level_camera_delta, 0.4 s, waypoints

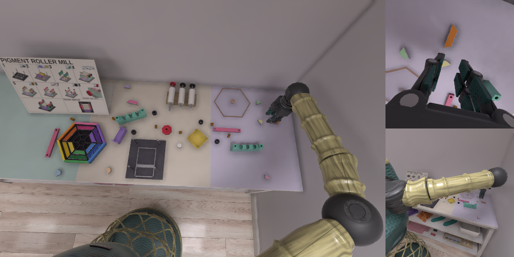R 455 899 412, -1 100 0, -4 0 -100, 32. Base. Camera 1000, 5 93 35, 100 -5 0

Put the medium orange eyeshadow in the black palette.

R550530510500508499501 B500500500
